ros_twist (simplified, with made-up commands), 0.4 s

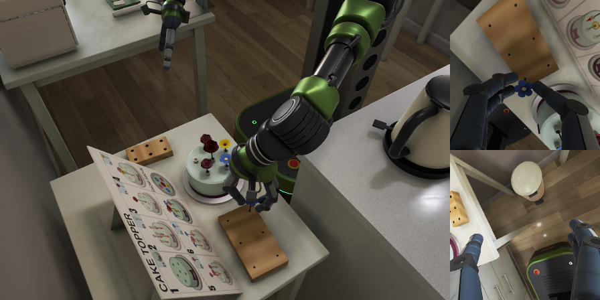R 513 -112 108, 36 13 -92, -36 -89 -27, 126, tips 0 -75 146, 12 74 147, -12 74 147. L 572 408 79, 3 7 -100, 74 -68 -2, 23, tips 0 20 145, 12 -19 147, -12 -22 147. Base. Camera 830 725 730, -34 -55 -77, -85 53 0

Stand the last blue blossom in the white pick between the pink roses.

right_twist: {linear: {x: 0.000, y: 0.000, z: 0.000}, angular: {x: 0.00, y: 0.00, z: 0.00}}
right_gripper: {position: 0.126}
right_thumb: {thumb_x: 0.000, thumb_y: 0.000, thumb_z: 0.000}
right_index: {index_x: 0.000, index_y: 0.000, index_z: 0.000}
right_middle: {middle_x: 0.000, middle_y: 0.000, middle_z: 0.000}
left_twist: {linear: {x: 0.019, y: -0.027, z: 0.083}, angular: {x: 0.03, y: -0.10, z: -0.31}}
left_gripper: {position: 0.019}
left_thumb: {thumb_x: 0.000, thumb_y: 0.000, thumb_z: 0.000}
left_index: {index_x: 0.000, index_y: 0.000, index_z: 0.000}
left_middle: {middle_x: 0.000, middle_y: 0.000, middle_z: 0.000}
cmd_vel: {linear: {x: 0.000, y: 0.000}, angular: {z: 0.000}}
